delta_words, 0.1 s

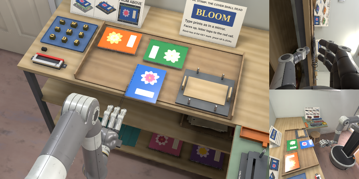R -90 1284 803, 29 0 96, 6 -100 -2, 29, tips 0 -27 176, 30 24 178, 0 25 179, -30 24 178. Base. Camera 1303, -1 81 59, 100 1 0

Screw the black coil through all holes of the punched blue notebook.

R left 1 tipnear 8 tipright 25 close 1t500500500i500500500m500501500r500500500 B500500500
